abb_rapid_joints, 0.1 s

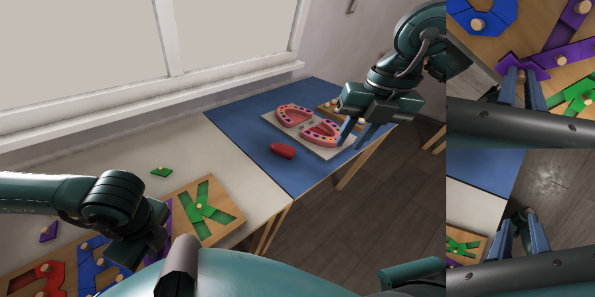R joints 86 79 -62 122 -78 111 77, 341 -346 237, 0 0 -100, -53 -85 0, 24. L joints 83 38 -97 139 -102 88 -19, 260 110 68, -1 1 -100, 86 -52 -1, 13. Torso joints 295. Base. Camera 110 -16 488, 71 -14 -69, -19 -98 0
T_ROB_R: MoveAbsJ [86.1,78.5,-62.1,121.5,-77.8,110.9,76.8], vmax, fine, tool0;
T_ROB_R: g_MoveTo 23.8;
T_ROB_L: MoveAbsJ [82.6,37.9,-96.7,139.3,-101.9,87.8,-19.0], vmax, fine, tool0;
T_ROB_L: g_MoveTo 12.7;
Set_torso [295.5];
Set_base [0.0,0.0,0.0];

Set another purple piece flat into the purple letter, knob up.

T_ROB_L: MoveAbsJ [80.8,37.1,-98.3,138.8,-104.8,87.0,-18.3], vmax, fine, tool0;
T_ROB_L: g_MoveTo 0.0;
Set_base [0.0,0.1,0.0];
